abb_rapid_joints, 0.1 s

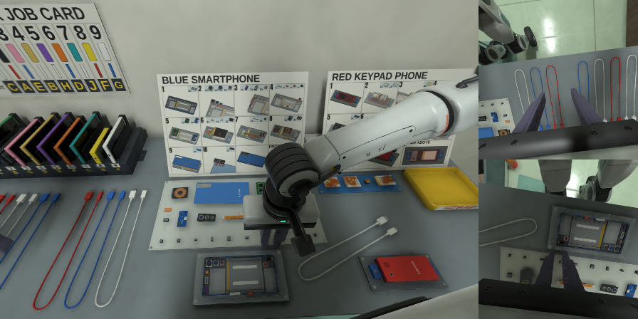R joints 94 40 -113 129 -101 72 -78, 321 -141 37, 0 1 -100, 22 98 1, 17. L joints 118 73 -114 113 98 -90 26, 396 365 166, 0 0 -100, 20 98 0, 60. Torso joints 359. Base. Camera 147 -21 526, 66 -18 -73, -26 -97 0
T_ROB_R: MoveAbsJ [93.8,40.3,-112.7,128.8,-100.9,72.1,-77.7], vmax, fine, tool0;
T_ROB_R: g_MoveTo 17.4;
T_ROB_L: MoveAbsJ [118.1,73.3,-114.4,112.8,98.4,-89.6,26.3], vmax, fine, tool0;
T_ROB_L: g_MoveTo 59.5;
Set_torso [359.4];
Set_base [0.0,0.0,0.0];

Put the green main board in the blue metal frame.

T_ROB_R: MoveAbsJ [94.3,41.7,-111.6,120.3,-97.0,71.8,-88.2], vmax, fine, tool0;
T_ROB_R: g_MoveTo 12.4;
